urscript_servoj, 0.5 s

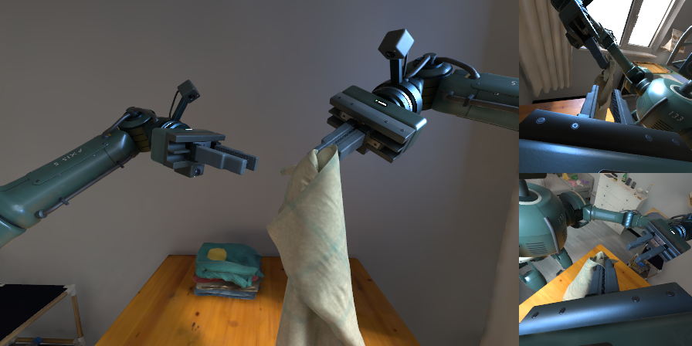R joints 132 39 -102 77 -5 87 -98, 393 -77 1234, -34 80 -50, 64 58 50, 2. L joints 101 31 -65 74 -21 80 -54, 424 22 1223, -42 -88 -23, -90 43 0, 26. Torso joints 278. Base. Head 0 10. Camera 122 0 1264, 98 0 -18, 0 -100 0
servoj([2.3042, 0.6774, -1.7885, 1.3472, -0.0807, 1.5104, -1.7148]) # right
rq_move(251) # right
servoj([1.7594, 0.5416, -1.1395, 1.2959, -0.3592, 1.4047, -0.9465]) # left
rq_move(195) # left
set_torso([0.278])
set_base([0.000, 0.000, 0.0000])
set_head([-0.0017, 0.1762])

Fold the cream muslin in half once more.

servoj([2.3036, 0.6784, -1.7887, 1.3489, -0.0809, 1.5097, -1.7157]) # right
rq_move(249) # right
servoj([1.7561, 0.5386, -1.1442, 1.3095, -0.3485, 1.3781, -0.9509]) # left
